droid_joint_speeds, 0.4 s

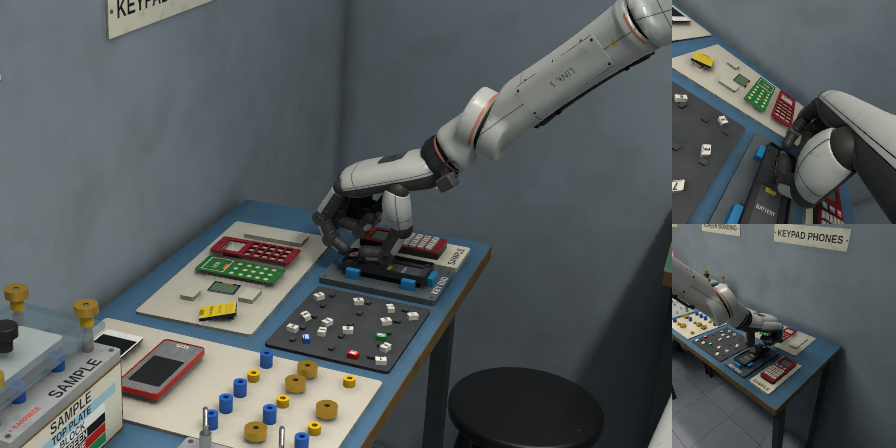R joints 16 13 119 75 18 -99, 667 -87 25, 18 1 -98, 98 10 18, 1, tips 24 52 153, 25 86 157, 9 62 106, -14 58 93, -30 55 84. Torso joints 425. Base. Camera 41 1292 705, 40 -83 -38, -89 -45 5

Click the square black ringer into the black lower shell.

[0.00, 0.00, 0.00, -0.01, 0.00, 0.00, 1.00, 0.001, -0.011, 0.005, 0.000, 0.000, 0.000, 0.000, 0.000, 0.000, 0.000, 0.000, 0.000, 0.000, 0.000, 0.000, 0.000, 0.000, 0.000, 0.000]
